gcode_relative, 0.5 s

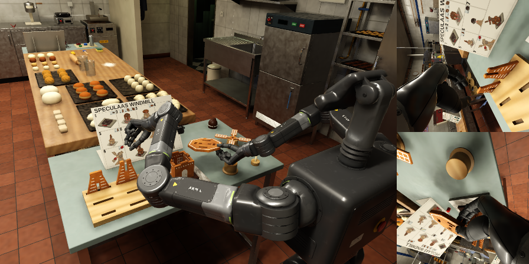R 554 -13 158, 90 44 6, 3 8 -100, 5, tips 15 34 125, 23 55 124, 6 54 125, -10 42 56, -22 41 51. L 638 363 237, 0 68 -73, -100 -1 -1, 23, tips 15 -28 124, 23 -66 126, 7 -66 126, -10 -40 66, -21 -39 59. Base. Camera -276 630 812, 74 -47 -48, -52 -85 4

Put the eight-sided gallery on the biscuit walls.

T1 G91 G1 X20.8 Y42.7 Z9.3 A1.4 B-4.4 C19.9 S0.0
T1 M100 (thumb) -1.2 -0.5 -0.1
T2 G91 G1 X0.0 Y0.0 Z0.0 A0.0 B0.0 C0.0 S22.7
